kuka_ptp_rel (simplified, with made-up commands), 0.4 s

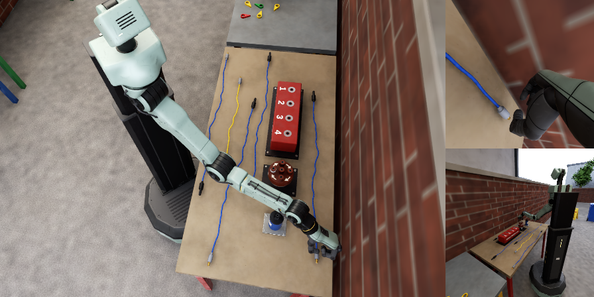R joints -24 41 56 -6 -49 -34, 821 299 909, 41 -29 -86, 64 77 4, 14, tips 22 33 128, 23 80 130, 8 52 90, -13 48 80. Torso joints 677. Base. Camera 893 -125 2345, -43 21 -88, 52 85 -6

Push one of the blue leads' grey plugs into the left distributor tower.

PTP_REL {A1 -0.15, A2 0.25, A3 -0.98, A4 -0.23, A5 0.70, A6 0.30}
GRIP(14.7)
